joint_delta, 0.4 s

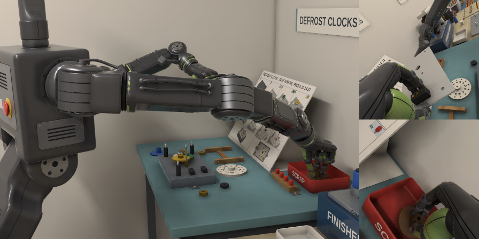R joints 85 30 -113 49 -102 24 -145, 725 -281 35, 16 1 -99, 99 3 16, 7, tips 15 33 124, 24 55 126, 6 56 125, -10 43 56, -22 41 51. L joints 72 20 -39 51 97 -83 -61, 621 99 209, 4 -34 -94, -15 93 -34, 26, tips 16 -25 124, 24 -66 126, 6 -66 126, -11 -43 56, -22 -42 51. Torso joints 438. Base. Camera -305 -1091 514, 54 80 -24, 82 -57 -3

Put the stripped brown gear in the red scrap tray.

R496503509498524497461507t500495500i500505500m500505500r500499500l500500500 L499501502501502501499485t503475492i498515496m500513494r500500500l501500500 B500500500
